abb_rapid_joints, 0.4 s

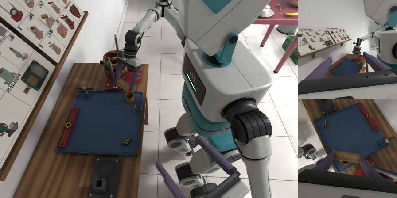R joints 114 82 -117 132 -94 63 12, 398 -269 150, 30 24 -92, 63 -78 0, 95. L joints -5 45 58 124 -42 89 -32, 290 280 416, 35 -93 -7, -94 -35 -3, 128. Torso joints 307. Base. Camera 410 475 918, -12 -62 -78, -98 22 -2
T_ROB_R: MoveAbsJ [114.4,81.9,-116.6,132.0,-93.8,63.4,11.8], vmax, fine, tool0;
T_ROB_R: g_MoveTo 94.9;
T_ROB_L: MoveAbsJ [-4.5,44.5,58.4,124.2,-41.8,89.1,-32.5], vmax, fine, tool0;
T_ROB_L: g_MoveTo 128.0;
Set_torso [307.2];
Set_base [0.0,0.0,0.0];

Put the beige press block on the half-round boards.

T_ROB_R: MoveAbsJ [124.6,94.9,-109.7,131.2,-90.4,85.2,25.0], vmax, fine, tool0;
T_ROB_R: g_MoveTo 85.0;
T_ROB_L: MoveAbsJ [-4.2,45.3,58.5,124.2,-41.5,88.7,-31.9], vmax, fine, tool0;
Set_torso [303.0];
Set_base [0.1,0.0,0.0];
